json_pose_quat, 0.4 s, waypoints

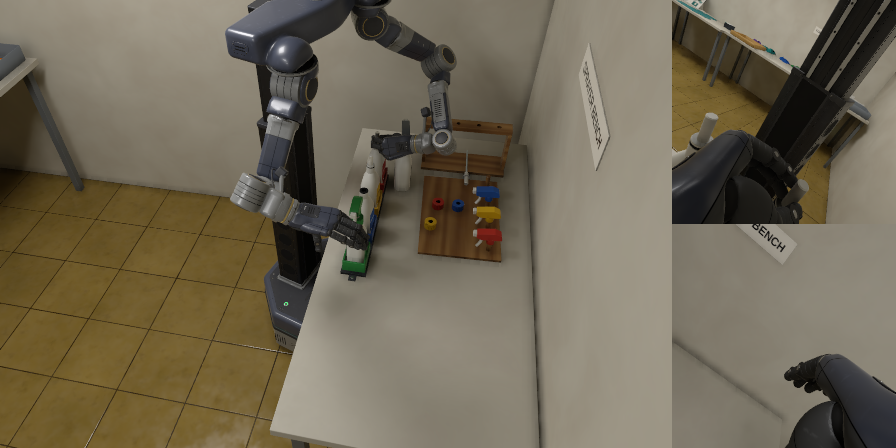R 382 -502 411, 39 15 -91, 85 31 42, 96, tips 15 -12 123, 21 106 124, 4 106 125, -13 107 122, -28 104 102. L 162 130 212, -80 44 -39, 50 87 -4, 11, tips 16 -32 125, 24 -59 126, 7 -56 125, -10 -43 56, -22 -42 51. Base. Camera 821 -1241 1331, -37 60 -71, 87 50 -3
{"right": {"position": [0.382, -0.502, 0.411], "rotation": [0.122, 0.561, 0.800, 0.176], "gripper": 0.096, "thumb": [0.015, -0.012, 0.123], "index": [0.021, 0.106, 0.124], "middle": [0.004, 0.106, 0.125], "ring": [-0.013, 0.107, 0.122], "little": [-0.028, 0.104, 0.102]}, "left": {"position": [0.162, 0.130, 0.212], "rotation": [0.536, -0.226, -0.804, -0.126], "gripper": 0.011, "thumb": [0.016, -0.032, 0.125], "index": [0.024, -0.059, 0.126], "middle": [0.007, -0.056, 0.125], "ring": [-0.010, -0.043, 0.056], "little": [-0.022, -0.042, 0.051]}, "base": [0.000, 0.000, 0.000]}

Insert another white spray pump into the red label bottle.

{"left": {"position": [0.182, 0.119, 0.223], "rotation": [0.537, -0.224, -0.804, -0.124], "gripper": 0.027, "thumb": [0.016, -0.026, 0.124], "index": [0.024, -0.068, 0.125], "middle": [0.007, -0.068, 0.124], "ring": [-0.010, -0.041, 0.061], "little": [-0.021, -0.040, 0.056]}}
